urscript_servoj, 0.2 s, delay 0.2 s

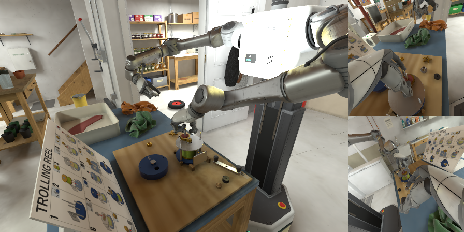R joints 54 66 -60 78 147 -81 -30, 537 -292 212, -71 41 -57, 50 87 0, 21, tips 15 24 122, 17 77 124, 7 47 80, -11 43 71. L joints 70 49 -97 115 45 -28 64, 543 9 124, -24 -21 -95, -70 71 2, 21, tips 15 -25 123, 17 -77 124, 7 -47 79, -11 -44 71. Torso joints 805. Base. Camera 852 558 498, -39 -82 -43, -89 44 -4
servoj([0.9428, 1.1472, -1.0533, 1.3678, 2.5646, -1.4087, -0.5260]) # right
rq_move(202) # right
set_thumb([0.015, 0.024, 0.122]) # right
set_index([0.017, 0.077, 0.124]) # right
set_middle([0.007, 0.047, 0.080]) # right
set_ring([-0.011, 0.043, 0.071]) # right
servoj([1.2299, 0.8568, -1.6982, 2.0101, 0.7888, -0.4833, 1.1136]) # left
rq_move(204) # left
set_thumb([0.015, -0.025, 0.123]) # left
set_index([0.017, -0.077, 0.124]) # left
set_middle([0.007, -0.047, 0.079]) # left
set_ring([-0.011, -0.044, 0.071]) # left
set_torso([0.805])
set_base([0.000, 0.000, 0.0000])

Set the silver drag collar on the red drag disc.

servoj([0.9440, 1.1476, -1.0530, 1.3673, 2.5650, -1.4098, -0.5250]) # right
set_thumb([0.016, 0.024, 0.122]) # right
set_ring([-0.011, 0.044, 0.071]) # right
servoj([1.2513, 0.8109, -1.6324, 2.1076, 0.6577, -0.7241, 1.3402]) # left
rq_move(224) # left
set_thumb([0.016, -0.030, 0.122]) # left
set_index([0.018, -0.072, 0.123]) # left
set_middle([0.007, -0.047, 0.080]) # left
set_torso([0.804])
set_base([0.000, 0.000, -0.0002])
